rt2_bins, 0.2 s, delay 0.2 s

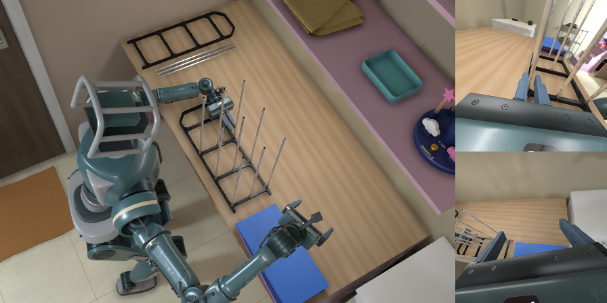R 513 -413 446, 74 36 -57, 44 -90 0, 110. L 499 161 68, 24 -95 -18, -97 -24 -1, 13. Base. Camera 8 -785 1728, 23 44 -87, 94 -32 8

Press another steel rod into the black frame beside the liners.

0 128 128 128 128 128 128 0 130 165 137 148 155 152 225 128 128 128
